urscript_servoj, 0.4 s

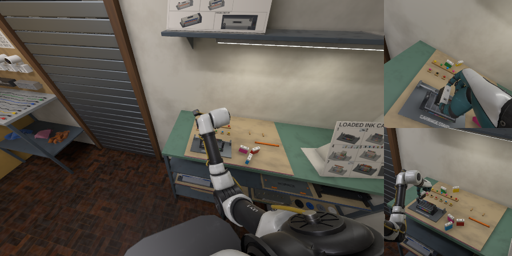R joints 25 4 104 -10 -92 33, 539 -281 147, 9 13 -99, 83 -55 1, 27, tips 14 17 124, 16 74 125, 6 45 63, -10 41 57, -22 41 51. Torso joints 398. Base. Camera 76 -28 665, 69 -22 -69, -31 -95 0
servoj([0.4364, 0.0614, 1.8161, -0.1726, -1.6075, 0.5680])
rq_move(182)
set_thumb([0.014, 0.017, 0.124])
set_index([0.016, 0.074, 0.125])
set_middle([0.006, 0.045, 0.063])
set_ring([-0.010, 0.041, 0.057])
set_little([-0.022, 0.041, 0.051])
set_torso([0.398])
set_base([0.000, 0.000, 0.0000])

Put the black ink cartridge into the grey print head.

servoj([0.3744, 0.0421, 1.7802, -0.1463, -1.4989, 0.5389])
rq_move(223)
set_thumb([0.017, 0.038, 0.120])
set_index([0.017, 0.054, 0.121])
set_ring([-0.010, 0.043, 0.056])
set_little([-0.021, 0.041, 0.051])
set_base([0.000, 0.000, 0.0001])
